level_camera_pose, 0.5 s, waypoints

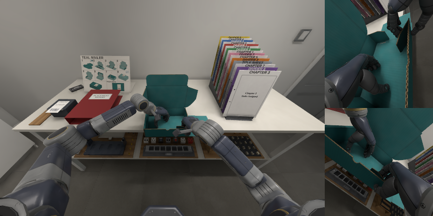R 124 484 364, -2 99 17, -12 -17 98, 19, tips 16 34 122, 21 66 124, 4 69 124, -12 68 122, -28 70 110. L -5 513 449, 1 100 0, -79 0 -62, 60, tips 22 -7 124, 21 -83 125, 4 -81 125, -12 -85 121, -28 -87 109. Base. Head 0 41. Camera 1330, 0 66 75, 100 0 0
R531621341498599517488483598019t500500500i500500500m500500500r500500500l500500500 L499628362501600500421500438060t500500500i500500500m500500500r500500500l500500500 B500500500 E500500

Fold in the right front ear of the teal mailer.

R530621342498599517488483598016t500499501i500499501m500496500r500493500l500492500 L498632363500600500421500439059t493498501m500498500
